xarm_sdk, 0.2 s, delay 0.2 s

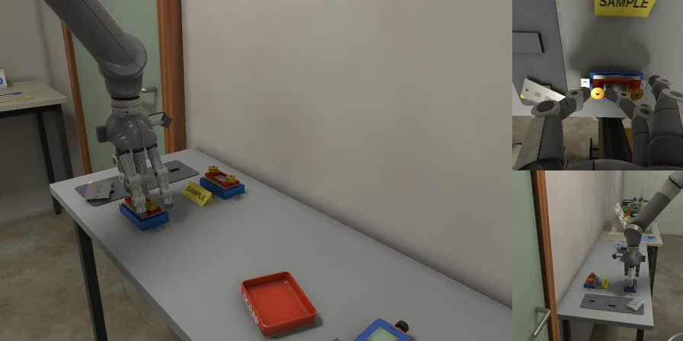R 474 331 59, 0 0 -100, 27 -96 0, 23, tips 0 -25 175, 30 96 176, 0 22 178, -30 95 176. Camera 375 -474 457, 41 82 -41, 90 -43 4
arm.set_servo_cartesian([473.6, 330.6, 59.4, 180.0, 0.2, 15.8])
arm.set_gripper_position(131)
arm.move_thumb(0.0, -24.6, 175.3)
arm.move_index(30.3, 96.0, 175.9)
arm.move_middle(0.0, 22.1, 178.2)
arm.move_ring(-30.3, 95.5, 176.4)

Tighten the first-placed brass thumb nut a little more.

arm.set_servo_cartesian([473.9, 329.9, 64.8, 180.0, 0.2, 15.7])
arm.set_gripper_position(213)
arm.move_thumb(0.0, -34.5, 175.5)
arm.move_index(30.3, 112.7, 166.3)
arm.move_middle(0.0, 32.5, 177.9)
arm.move_ring(-30.3, 112.2, 166.7)
